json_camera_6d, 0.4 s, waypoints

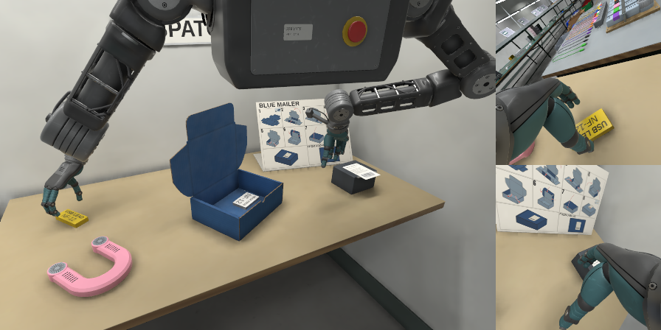R 274 -16 1013, -12 93 34, 50 -24 83, 96, tips 15 -12 123, 24 106 124, 6 106 125, -10 41 66. L -573 123 940, 0 90 43, 47 -38 80, 74, tips 15 -2 125, 21 -91 126, 4 -91 125, -12 -91 122. Base. Camera 577, 0 -90 -43
{"right": {"position": [0.274, -0.016, 1.013], "rotation": [-0.858, -0.274, 0.436, 0.499, -0.240, 0.832], "gripper": 0.096, "thumb": [0.015, -0.012, 0.123], "index": [0.024, 0.106, 0.124], "middle": [0.006, 0.106, 0.125], "ring": [-0.010, 0.041, 0.066]}, "left": {"position": [-0.573, 0.123, 0.940], "rotation": [-0.883, -0.203, 0.423, 0.469, -0.377, 0.798], "gripper": 0.074, "thumb": [0.015, -0.002, 0.125], "index": [0.021, -0.091, 0.126], "middle": [0.004, -0.091, 0.125], "ring": [-0.012, -0.091, 0.122]}, "base": [0.000, 0.000, 0.000]}

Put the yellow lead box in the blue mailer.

{"right": {"position": [0.274, -0.016, 1.013], "rotation": [-0.858, -0.274, 0.435, 0.499, -0.240, 0.833], "gripper": 0.096, "thumb": [0.015, -0.012, 0.123], "index": [0.024, 0.105, 0.124], "middle": [0.006, 0.106, 0.125], "ring": [-0.010, 0.041, 0.066]}, "left": {"position": [-0.572, 0.169, 0.961], "rotation": [-0.886, -0.202, 0.417, 0.463, -0.378, 0.802], "gripper": 0.074, "thumb": [0.015, -0.002, 0.125], "index": [0.021, -0.091, 0.125], "middle": [0.004, -0.091, 0.125], "ring": [-0.012, -0.091, 0.122]}, "base": [0.000, 0.000, 0.000]}
